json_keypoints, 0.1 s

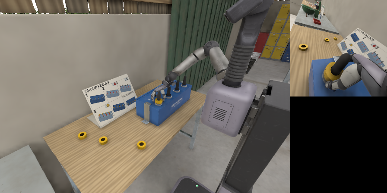R 472 -100 178, -23 29 -93, 76 65 1, 59, tips 13 4 104, 20 75 106, 5 75 105, -8 34 55. Base. Camera -24 619 713, 57 -65 -50, -76 -65 0
{"arm": {"points": [499.6, -134.1, 289.6, 441.8, -125.2, 177.7, 501.8, -74.3, 178.4], "thumb": [12.6, 3.7, 104.4], "index": [19.5, 75.0, 105.7], "middle": [5.0, 74.9, 105.4], "ring": [-8.3, 34.1, 55.4]}, "base": [0.0, 0.0, 0.000]}

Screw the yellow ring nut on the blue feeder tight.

{"arm": {"points": [512.7, -111.9, 289.3, 458.6, -136.2, 177.9, 481.2, -61.3, 178.1], "thumb": [12.4, 4.1, 104.4], "index": [19.6, 75.1, 105.8], "middle": [5.0, 74.8, 105.4], "ring": [-8.3, 34.3, 54.8]}, "base": [0.0, 0.1, 0.000]}
